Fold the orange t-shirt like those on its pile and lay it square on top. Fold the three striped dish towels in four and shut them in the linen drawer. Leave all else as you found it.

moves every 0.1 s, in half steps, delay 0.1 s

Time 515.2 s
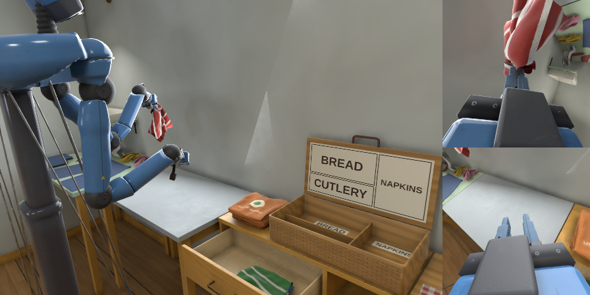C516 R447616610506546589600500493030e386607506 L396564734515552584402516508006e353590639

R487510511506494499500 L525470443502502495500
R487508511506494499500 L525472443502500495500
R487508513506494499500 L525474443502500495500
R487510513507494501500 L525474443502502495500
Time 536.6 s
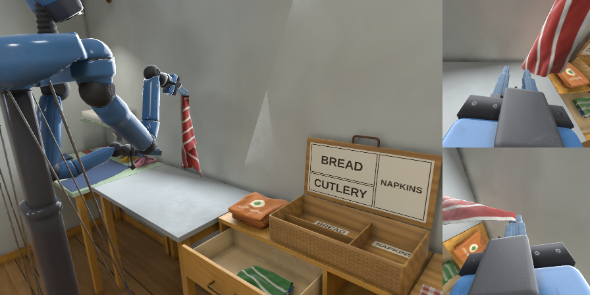C516 R454539653553550569531413539002e414581578 L410614659584525547549500413030e304605575

hold
hold
hold
hold
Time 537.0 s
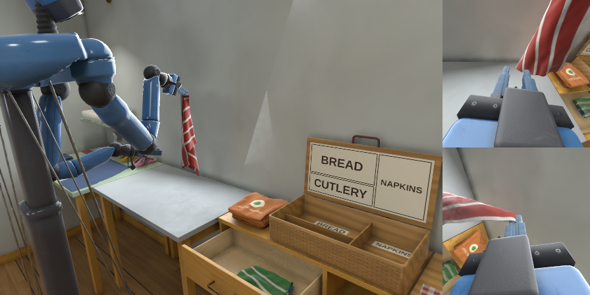C516 R454539653553550569531413539002e414581578 L410614659584525547549500413030e304605575

hold
hold
hold
hold
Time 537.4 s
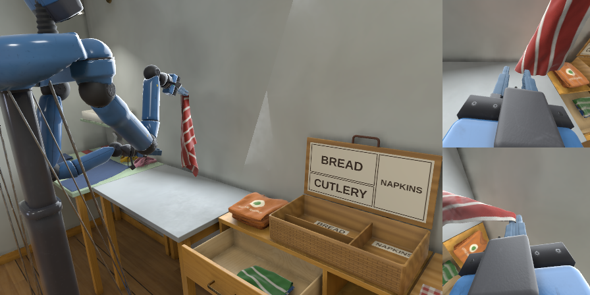C516 R454539653553550569531413539002e414581578 L410614659584525547549500413030e304605575

hold
hold
hold
hold
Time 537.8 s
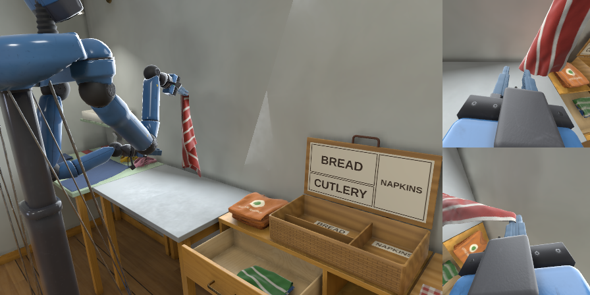C516 R454539653553550569531413539002e414581578 L410614659584525547549500413030e304605575

hold
hold
hold
hold
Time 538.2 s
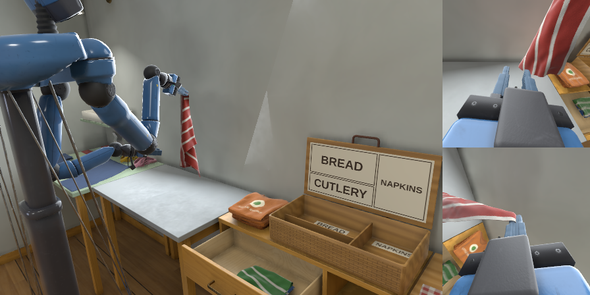C516 R454539653553550569531413539002e414581578 L410614659584525547549500413030e304605575

hold
hold
hold
hold
